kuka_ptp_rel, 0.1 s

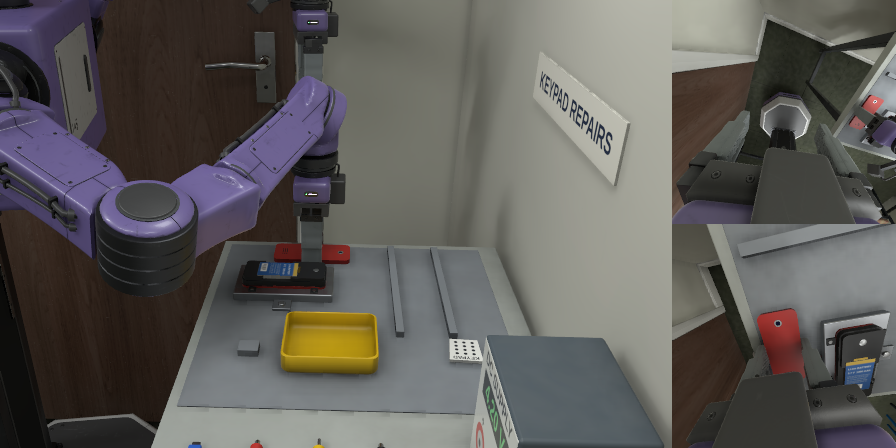R joints 67 47 110 110 -62 -121 111, 466 -165 14, 0 0 -100, -16 -99 0, 47. L joints 153 9 33 94 0 -81 59, 488 94 195, 0 0 -100, 0 -100 0, 94. Torso joints 694. Camera 373 -1024 481, 13 89 -44, 99 -14 2

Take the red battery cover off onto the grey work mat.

R: PTP_REL {A1 0.01, A2 0.05, A3 -0.03, A4 0.10, A5 0.01, A6 0.02, A7 0.05}
R: GRIP(57.9)
